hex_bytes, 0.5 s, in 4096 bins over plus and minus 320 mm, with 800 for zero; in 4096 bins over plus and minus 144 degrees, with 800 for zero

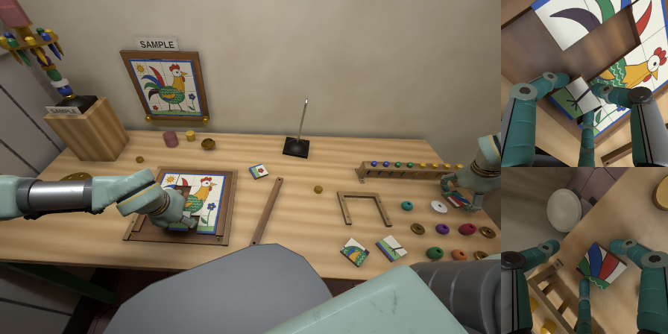R 697 545 382, 40 91 8, -90 40 -18, 76, tips 0 -46 147, 40 23 146, -40 23 147. L -205 531 300, 3 95 33, 8 -33 94, 43, tips 0 20 143, 33 -12 146, -33 -11 146. Base. Head -21 47. Camera 570, 0 73 68, 100 0 0

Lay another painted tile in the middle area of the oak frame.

80080080080080080073B8008008008008008007FF8017F98047F8841800800800C998008118088257EB80F7E17E9812800800800800800
